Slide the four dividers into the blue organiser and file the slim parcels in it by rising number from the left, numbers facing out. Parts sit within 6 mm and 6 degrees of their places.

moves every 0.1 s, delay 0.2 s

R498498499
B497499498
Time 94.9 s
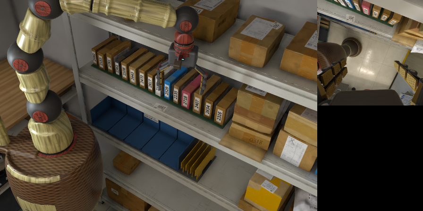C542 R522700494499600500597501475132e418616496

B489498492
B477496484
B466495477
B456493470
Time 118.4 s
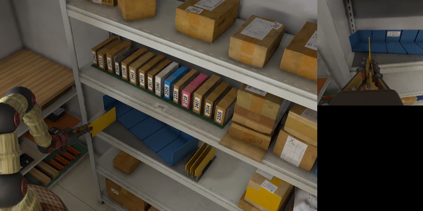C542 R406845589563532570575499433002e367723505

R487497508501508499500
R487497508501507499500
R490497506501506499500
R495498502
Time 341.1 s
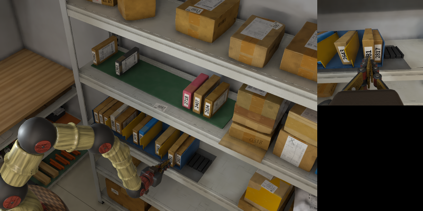C542 R513853532553535577582500443000e448729461

hold
hold
hold
R501498505
R504498510500500499500
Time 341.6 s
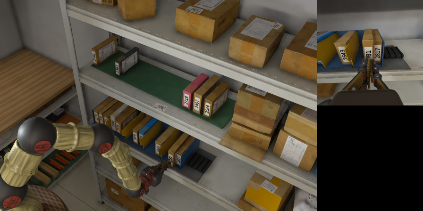C542 R513853532553535577582500443000e448729461

R508499514
R509499515
R508498513
R505497509
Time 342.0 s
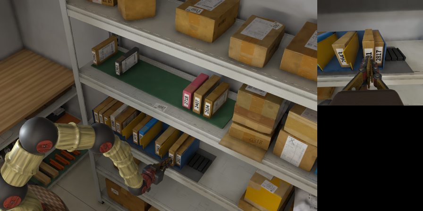C542 R517853537553534577582500443000e449731464

hold
R499497499
R492496489
R485492480500500500539
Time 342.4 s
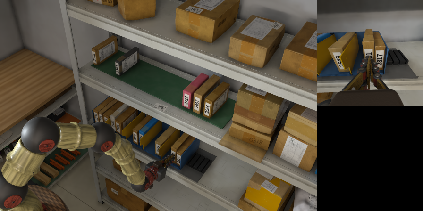C542 R518853540553534577582500443000e449731465

R474484476
R466476479
R463468496
R464462514500501500500
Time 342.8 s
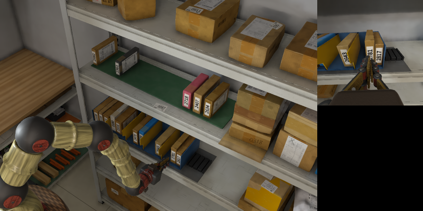C542 R509847531553535577582500443000e445723461

R465459525e465466512
R465459526
R465458525
R464459523501500500500
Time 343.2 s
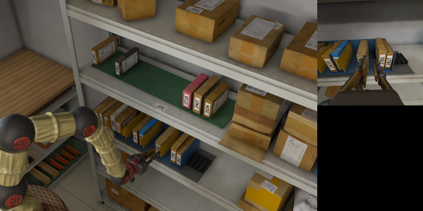C542 R494831539554535576581500442024e432707464

R465458523
R466458523
R466458524500500500500
R466458524
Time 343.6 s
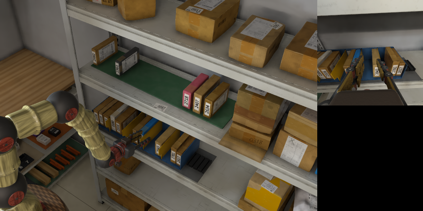C542 R480814549555534576581500442039e417693466

R466458523
R466458523501501500500
R466459523
R466459523
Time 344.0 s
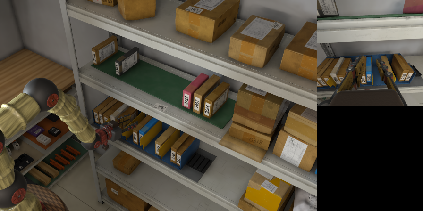C542 R465797559556535575580500441039e404680465

R467458522
R467458522500500500500
R467458522
R466459522
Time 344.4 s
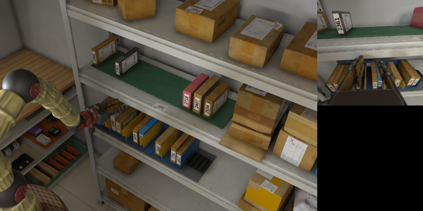C542 R449779570556534575580500440039e393669462

R466459522
R468459523501501500500
R476462529
R487467537
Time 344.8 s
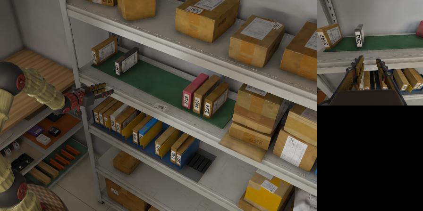C542 R435762581557534575579500439039e385661459

R507480542
R522493542
R526500533
R520499522
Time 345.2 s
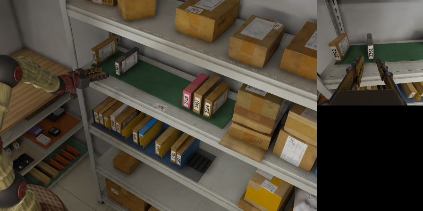C542 R439756599558534574579500439039e385661468

R510497509
R503496500
hold
R500498497500500500500
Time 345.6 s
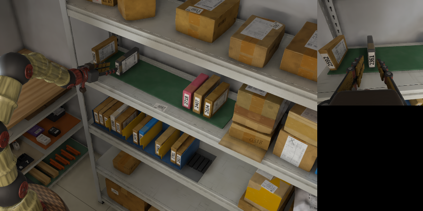C542 R443756603557534575579500439039e388663472

hold
hold
hold
hold
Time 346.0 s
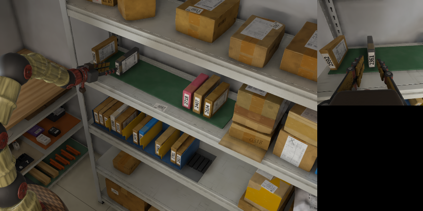C542 R443756603557534575579500439039e388664473

R501497497
R502497496
hold
hold
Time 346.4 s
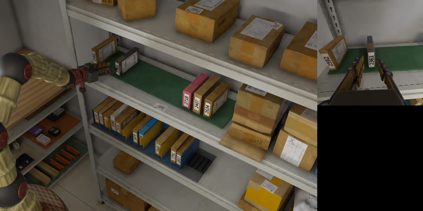C542 R443756603557534575579500439039e388663472

hold
R506501504
R511504511
R514506514
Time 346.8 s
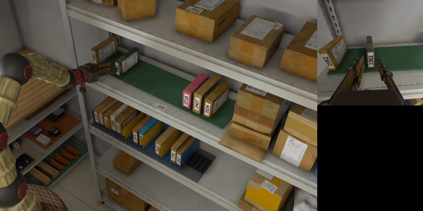C542 R444756604557534575579500439039e388664473

R514505514
R513503513
R510502511
R506501505
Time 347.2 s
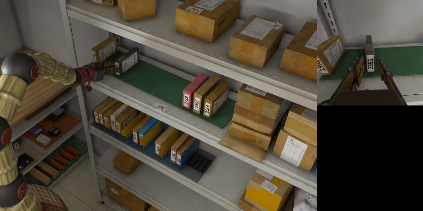C542 R450759611557534574579500439039e391668479

hold
hold
R500498498500500500461
hold
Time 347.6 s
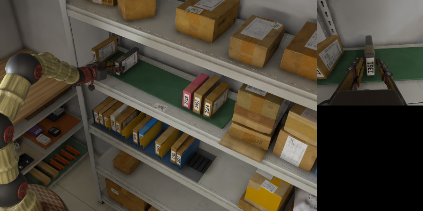C542 R451760612557534575579500439039e392669481

hold
hold
hold
hold
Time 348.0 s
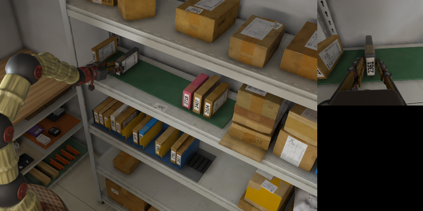C542 R451760613557534574579500439030e392669481

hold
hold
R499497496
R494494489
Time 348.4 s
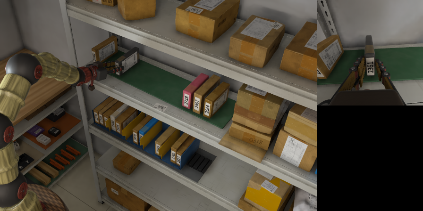C542 R451760612557534574579500439029e392669481

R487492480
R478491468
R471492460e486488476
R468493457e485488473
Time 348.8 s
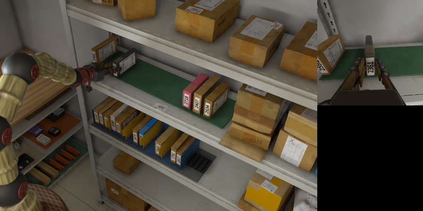C542 R446758605557534575579500439030e389665475

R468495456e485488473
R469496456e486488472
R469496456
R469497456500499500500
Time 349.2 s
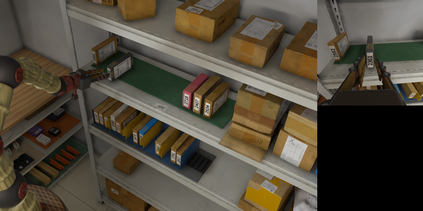C542 R432756587557534575580500439025e383659461

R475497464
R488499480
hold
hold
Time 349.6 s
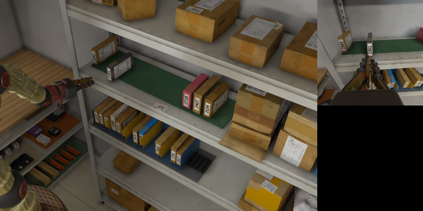C542 R422755573556533576580500440000e379655450

R505499506500500500539
R509497511
R512497514500501500500
R512499515
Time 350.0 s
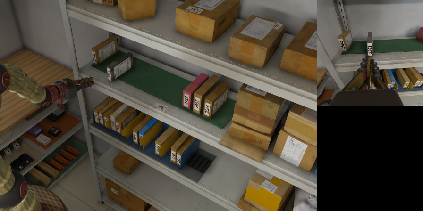C542 R424755577556534575580500440000e380656452

R512499516
R513498517500501500500
R513498517
R512499516
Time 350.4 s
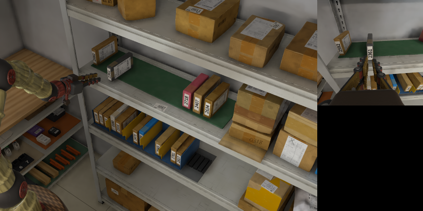C542 R429756584557534574579499439021e382658459

R512499514
R511498513500501500500
R507497507
R502498501
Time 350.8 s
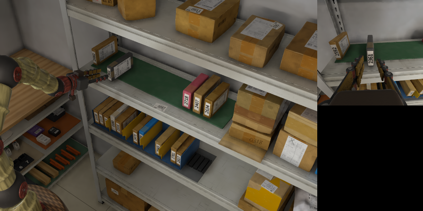C542 R434756592558534574579499438039e384660464

hold
hold
hold
hold
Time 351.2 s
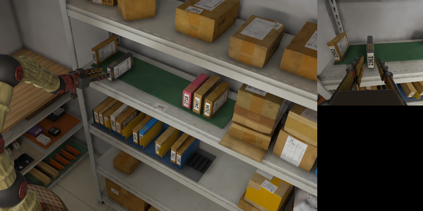C542 R435756592558534574578499438039e384660465

hold
hold
hold
R500499498
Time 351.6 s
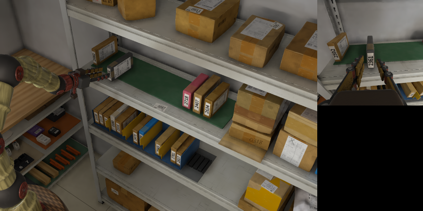C542 R435756592558534574578499438039e384660465

hold
hold
hold
R506499505
R512500511501499501500
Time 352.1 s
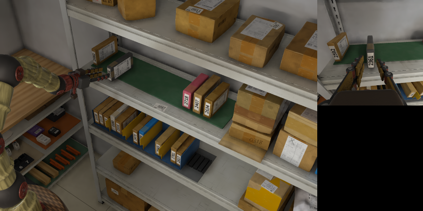C542 R435756593558534574578499438039e384660465

R515503514
R514504514
R512504513
R510503511
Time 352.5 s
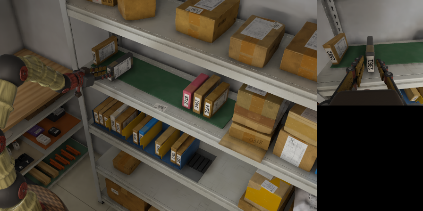C542 R440758598558535574579500439039e387663470

R506501506
hold
hold
R500497497500500500461
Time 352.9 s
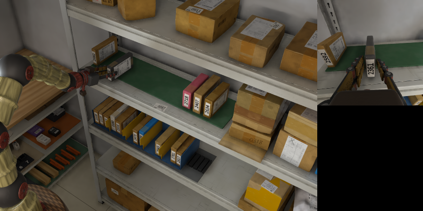C542 R443760602558534574579500439039e388665473

hold
hold
hold
hold
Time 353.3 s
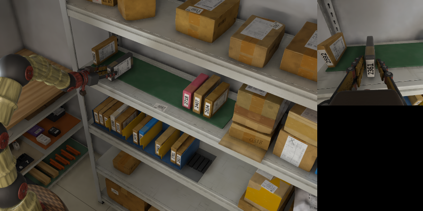C542 R443760602558535574579500439039e388665473

hold
hold
hold
hold
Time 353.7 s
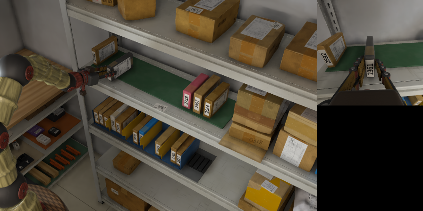C542 R443760602558535574579500439029e388665473

hold
R499497497
R494494489
R486492480
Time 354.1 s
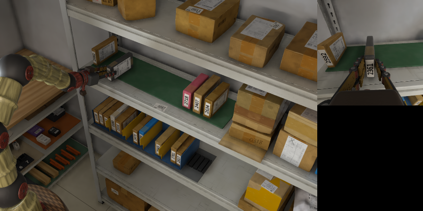C542 R443760602558535574579500439029e388665473

R478491469
R472492461
R469494457
R468495456
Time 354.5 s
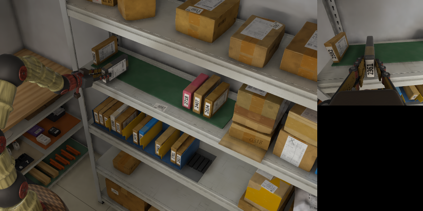C542 R434757591557534574579500439029e384660464

R468495457e487490471
R469496457e489491470
R469497456500498500500e491491467
R471500457500496500500e494493469
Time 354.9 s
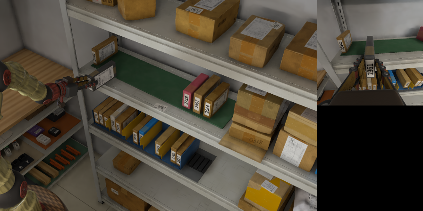C542 R420755573557534574579500439029e378655450

R481517465500496500500e497503486
R493536476
R501550487499499500500
R505552494
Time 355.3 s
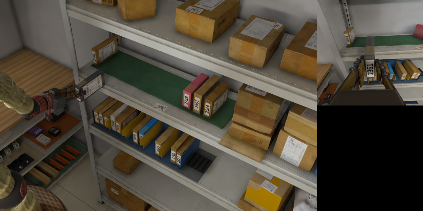C542 R412765558554534577582501443029e377655443

R507552494
R507551492
R507550490
R507551491
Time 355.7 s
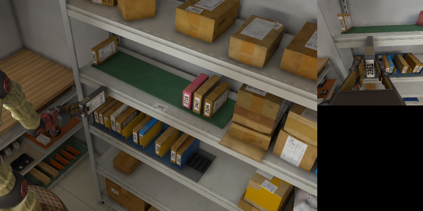C542 R414788556553535577582500443029e377667457

R507551493
R507552493
R507552493
R507552492
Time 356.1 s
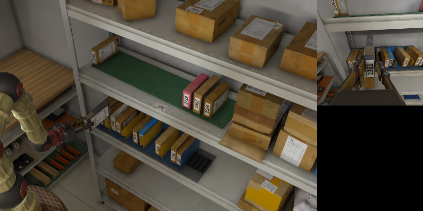C542 R417811554554535577582500443029e379683471

R506551492
R507551492
R507550493
R506547494
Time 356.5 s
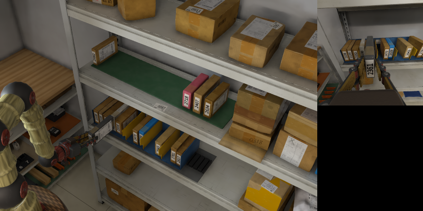C542 R420830552554535577582500443029e381703482

R505538495
R504526496
R502513496
hold
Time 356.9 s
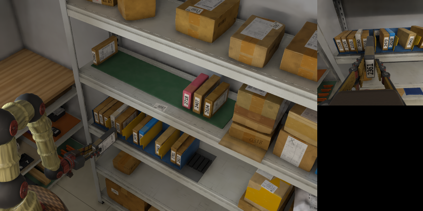C542 R422848550553535577582500443029e384719488

hold
hold
R501498499501500499500
hold
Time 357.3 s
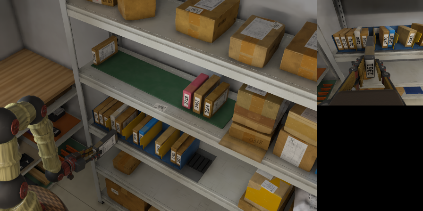C542 R422849550553535577582500443029e384720488

R504499503e504501508
R510499510e510502513
R515499514500500500500e513503513
R516499513e513502509
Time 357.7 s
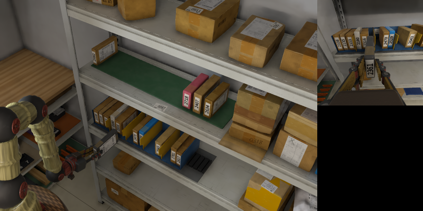C542 R425849553553535577582500443029e386721491

R515498512500501500500
R515497510
R514497510500502500500
R513497512
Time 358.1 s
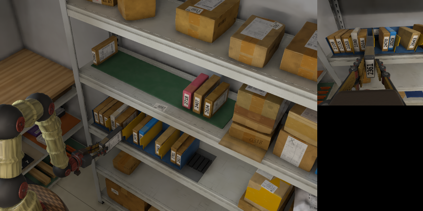C542 R430849558554535577582500442029e391721493

R510498510
hold
hold
hold
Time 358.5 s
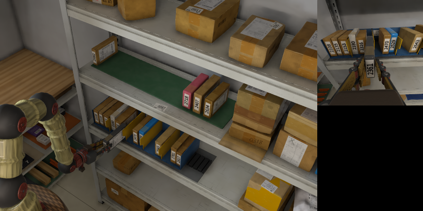C542 R434849563554535577582500443029e393721494

R506499505
R512501513501501499500
R516502520
R518503522500500500500
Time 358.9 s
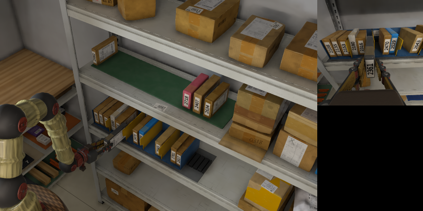C542 R436849566554535577582500443029e395722495

R518502524
R517502523500500500500
R514501519
R510502513500500500510
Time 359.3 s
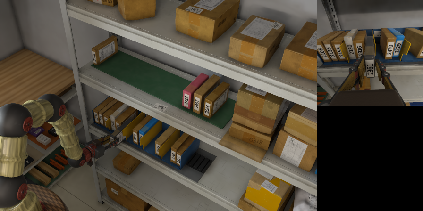C542 R444852576553535577582500443029e400726497

R505501506500500500506
R502499501
hold
hold
